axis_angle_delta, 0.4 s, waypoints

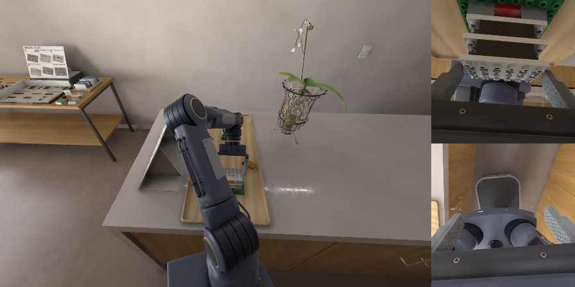R 368 -77 445, 0 0 -100, 0 -100 0, 110. L 158 474 97, -22 -69 -69, 95 -30 0, 105. Base. Head 76 44. Camera -9 82 679, 17 70 -70, 97 -24 0

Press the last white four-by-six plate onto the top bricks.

right position: 0.0 0.0 0.0; rotation: 0.87 -0.42 0.25 0.1
left position: 0.0 0.0 1.6; rotation: 0.93 -0.36 -0.03 0.7; gripper: 11.0
base: 0.0 0.0 0.0
